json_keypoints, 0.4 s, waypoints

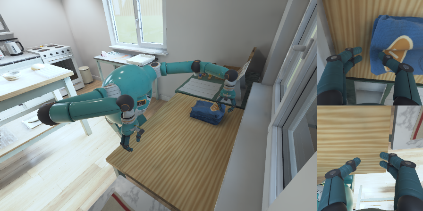R 366 -365 138, 1 0 -100, -2 -100 0, 45, tips 0 -32 146, 12 30 146, -12 30 147. L 665 215 97, 5 0 -100, -100 -2 -5, 37, tips 0 27 145, 12 -26 147, -12 -26 146. Base. Camera 760 -693 687, -48 68 -56, 83 55 -5
{"right": {"points": [365.2, -364.6, 258.3, 366.7, -332.6, 138.2, 365.4, -397.4, 138.4], "thumb": [0.0, -31.6, 145.6], "index": [11.5, 30.1, 146.4], "middle": [-11.5, 30.4, 147.0]}, "left": {"points": [659.3, 215.5, 217.1, 637.1, 214.4, 95.8, 693.7, 215.5, 98.7], "thumb": [0.0, 27.4, 145.3], "index": [11.5, -26.4, 146.6], "middle": [-11.5, -26.4, 146.4]}, "base": [0.0, 0.0, 0.000]}

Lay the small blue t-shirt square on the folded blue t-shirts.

{"right": {"points": [365.3, -364.5, 258.3, 366.7, -332.4, 138.2, 365.4, -397.7, 138.4], "thumb": [0.0, -31.6, 145.7], "index": [11.5, 30.5, 146.7], "middle": [-11.5, 30.3, 147.1]}, "left": {"points": [630.3, 223.0, 263.6, 627.0, 222.0, 140.3, 682.5, 223.1, 151.9], "thumb": [0.0, 27.9, 145.3], "index": [11.5, -26.0, 146.5], "middle": [-11.5, -26.0, 146.3]}}
